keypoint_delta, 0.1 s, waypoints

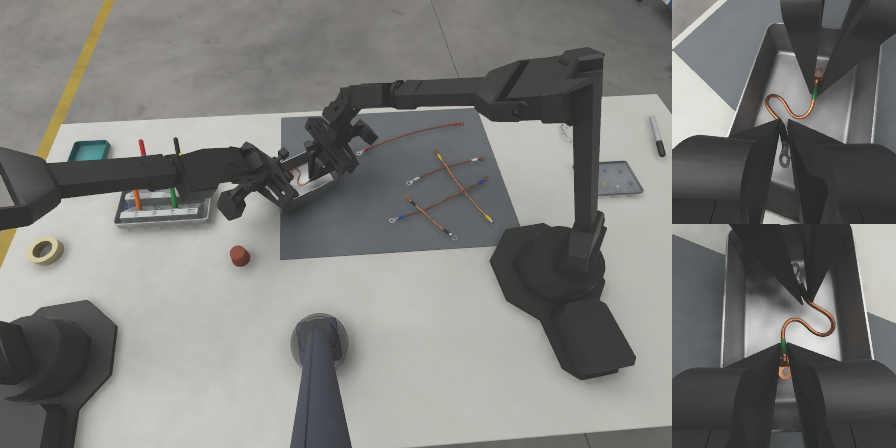R -49 624 456, -40 88 -24, -52 -1 85, 5. L -108 616 442, 31 83 46, 67 15 -73, 6. Camera 1499, 0 88 47, 100 0 0

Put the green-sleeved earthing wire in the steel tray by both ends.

R501501499504501492492500511 L500501500506501493493498507
